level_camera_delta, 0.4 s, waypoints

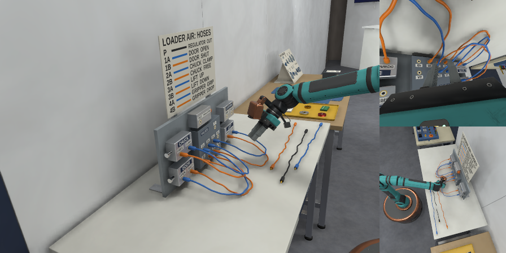R 232 519 1162, -69 70 -16, 23 1 -97, 24. Camera 650, -3 36 93, 100 8 0

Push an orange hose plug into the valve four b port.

R590527493499444499500
